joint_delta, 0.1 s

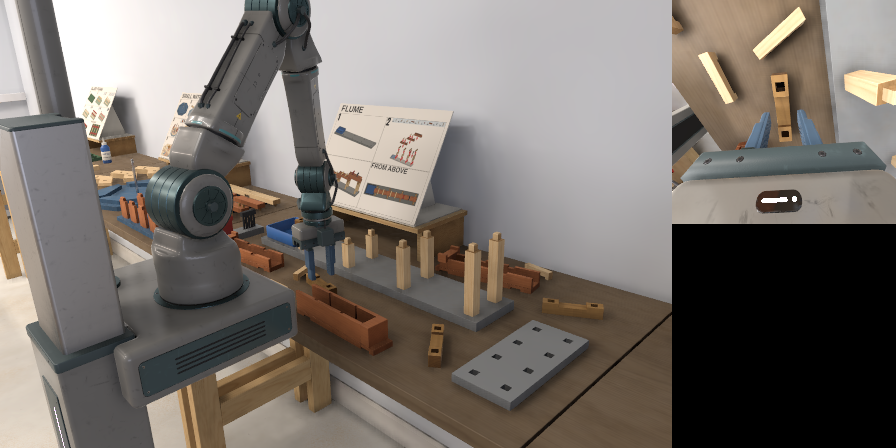R joints -7 33 8 136 -22 12 -43, 391 81 45, 0 0 -100, 98 -20 0, 38. Torso joints 576. Base. Camera -329 -837 548, 61 73 -32, 75 -66 -5

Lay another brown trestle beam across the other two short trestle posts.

R494508494499498493503500 B500500500
